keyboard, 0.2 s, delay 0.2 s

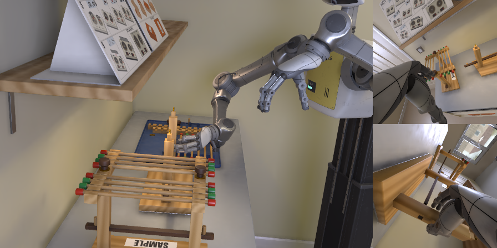R -1 613 1598, -99 16 -3, 2 -7 -100, 45, tips 14 21 135, 25 81 135, 7 84 136, -11 44 71. L 276 295 1111, 0 100 0, 96 0 28, 104, tips 9 10 133, 25 -112 135, 6 -113 135, -11 -113 131. Base. Camera 755, 2 31 95, 100 -6 0

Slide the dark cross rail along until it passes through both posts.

R> d18 r4 s1 x1
